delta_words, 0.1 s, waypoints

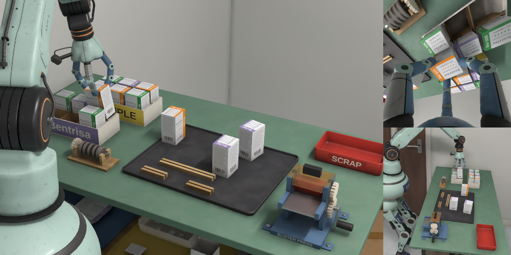R -270 696 1510, 14 99 3, -6 -2 100, 50, tips 0 -33 146, 28 16 146, -29 16 146. Base. Camera 843, 0 48 88, 100 0 0

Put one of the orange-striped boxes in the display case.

R left 3 near 1 cw 1 close 15t500508498i491494497m509494497 B499500500
